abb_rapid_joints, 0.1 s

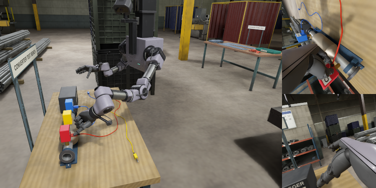R joints -38 43 136 -44 -44 135, 411 -346 198, 83 31 -47, 50 -78 37, 96, tips 15 -12 123, 26 105 124, 5 106 125, -16 106 122, -40 102 103. L joints 51 26 58 57 -82 -140, 720 432 142, 84 5 -55, 20 91 38, 2, tips 14 -34 124, 21 -57 126, 5 -45 63, -12 -43 56, -28 -40 51. Torso joints 440. Base. Camera 921 1278 708, -53 -75 -39, -82 57 2
T_ROB_R: MoveAbsJ [-37.6,43.3,136.3,-44.4,-43.6,134.9], vmax, fine, tool0;
T_ROB_R: g_MoveTo 96.0;
T_ROB_R: Set_thumb [15.0,-12.0,123.1];
T_ROB_R: Set_index [25.9,105.4,124.4];
T_ROB_R: Set_middle [5.0,106.3,125.3];
T_ROB_R: Set_ring [-16.1,106.2,121.7];
T_ROB_R: Set_little [-39.7,102.0,103.2];
T_ROB_L: MoveAbsJ [50.9,26.5,58.2,57.0,-82.3,-140.2], vmax, fine, tool0;
T_ROB_L: g_MoveTo 2.3;
T_ROB_L: Set_thumb [14.2,-33.9,124.0];
T_ROB_L: Set_index [21.3,-57.0,125.6];
T_ROB_L: Set_middle [5.0,-45.4,62.8];
T_ROB_L: Set_ring [-11.8,-43.2,55.6];
T_ROB_L: Set_little [-27.8,-40.3,51.3];
Set_torso [439.9];
Set_base [0.0,0.0,0.0];

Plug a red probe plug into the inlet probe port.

T_ROB_R: MoveAbsJ [-37.5,42.8,136.3,-44.3,-43.4,134.5], vmax, fine, tool0;
T_ROB_L: MoveAbsJ [50.7,26.8,58.5,57.3,-82.4,-140.2], vmax, fine, tool0;
T_ROB_L: g_MoveTo 0.0;
T_ROB_L: Set_thumb [21.1,-66.6,108.7];
T_ROB_L: Set_index [18.8,-23.8,106.1];
T_ROB_L: Set_middle [5.0,-45.4,62.7];
T_ROB_L: Set_ring [-11.7,-43.3,55.6];
T_ROB_L: Set_little [-27.5,-39.9,50.8];
